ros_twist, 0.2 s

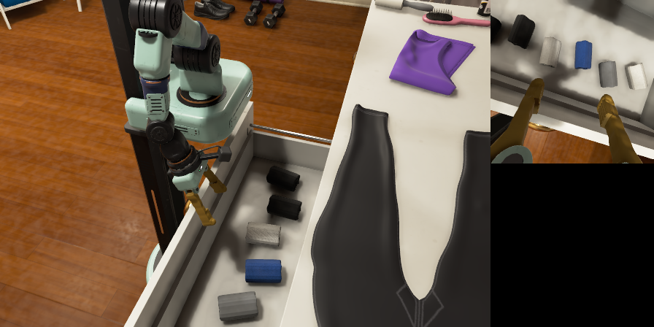R 160 -200 215, 40 5 -92, 11 -99 0, 80. Camera 427 -748 932, -23 67 -70, 95 32 -1

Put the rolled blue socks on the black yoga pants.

twist: {linear: {x: 0.122, y: -0.065, z: -0.123}, angular: {x: -0.21, y: -0.14, z: 0.40}}
gripper: {position: 0.080}
